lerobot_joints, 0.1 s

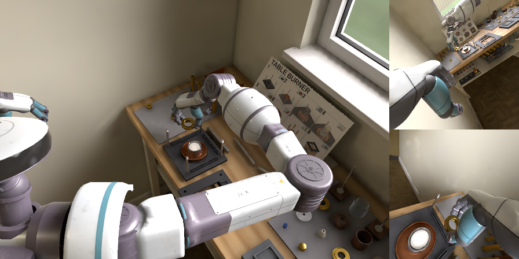R joints 96 72 -74 104 105 -57 -39, 675 -344 105, 2 0 -100, 45 89 0, 46, tips 21 24 153, 34 91 154, 8 90 154. L joints 66 47 -15 137 85 -98 5, 501 170 257, 1 0 -100, -49 87 -1, 58, tips 21 -19 153, 30 -97 154, 6 -97 155. Torso joints 453. Base. Camera -247 -382 1100, 66 1 -75, 1 -100 0
{"right_j1.pos": 96.1, "right_j2.pos": 71.8, "right_j3.pos": -74.2, "right_j4.pos": 104.1, "right_j5.pos": 104.7, "right_j6.pos": -57.1, "right_j7.pos": -38.7, "right_grip.pos": 38, "right_thumb_x.pos": 21.2, "right_thumb_y.pos": 24.5, "right_thumb_z.pos": 152.9, "right_index_x.pos": 34.2, "right_index_y.pos": 90.5, "right_index_z.pos": 154.4, "right_middle_x.pos": 8.5, "right_middle_y.pos": 90.3, "right_middle_z.pos": 154.2, "left_j1.pos": 66.4, "left_j2.pos": 47.4, "left_j3.pos": -14.9, "left_j4.pos": 136.7, "left_j5.pos": 85.3, "left_j6.pos": -97.8, "left_j7.pos": 5.1, "left_grip.pos": 49, "left_thumb_x.pos": 21.4, "left_thumb_y.pos": -18.9, "left_thumb_z.pos": 152.8, "left_index_x.pos": 29.7, "left_index_y.pos": -96.8, "left_index_z.pos": 154.4, "left_middle_x.pos": 6.0, "left_middle_y.pos": -97.2, "left_middle_z.pos": 154.6, "t1.pos": 452.9, "forward.pos": 0.0, "left.pos": 0.0, "turn_left.pos": 0.0}

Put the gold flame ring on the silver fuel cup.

{"right_j1.pos": 94.1, "right_j2.pos": 78.8, "right_j3.pos": -72.9, "right_j4.pos": 110.8, "right_j5.pos": 106.4, "right_j6.pos": -55.9, "right_j7.pos": -38.1, "right_grip.pos": 26, "right_thumb_x.pos": 23.2, "right_thumb_y.pos": 49.2, "right_thumb_z.pos": 147.5, "right_index_x.pos": 32.7, "right_index_y.pos": 76.9, "right_index_z.pos": 151.5, "right_middle_x.pos": 8.1, "right_middle_y.pos": 77.6, "right_middle_z.pos": 150.3, "left_j1.pos": 66.6, "left_j2.pos": 47.4, "left_j3.pos": -15.0, "left_j4.pos": 136.7, "left_j5.pos": 85.3, "left_j6.pos": -97.9, "left_j7.pos": 5.2, "left_grip.pos": 49, "left_thumb_x.pos": 21.6, "left_thumb_y.pos": -18.6, "left_thumb_z.pos": 152.8, "left_index_x.pos": 29.7, "left_index_y.pos": -96.4, "left_index_z.pos": 154.6, "left_middle_x.pos": 6.0, "left_middle_y.pos": -96.9, "left_middle_z.pos": 154.1, "t1.pos": 452.8, "forward.pos": 0.0, "left.pos": 0.0, "turn_left.pos": 0.0}
